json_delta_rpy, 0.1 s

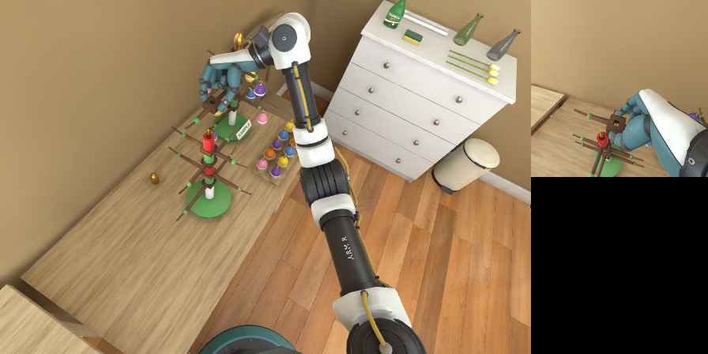R 517 -484 431, 0 55 -83, 100 -1 0, 17, tips 15 24 124, 15 68 125, 7 45 63, -10 42 56, -22 41 51. Base. Camera 242 -81 904, 13 -52 -84, -86 -48 16

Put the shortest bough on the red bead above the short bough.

{"arm": {"position": {"x": -0.6, "y": 0.6, "z": -3.5}, "grip": 0.03}}
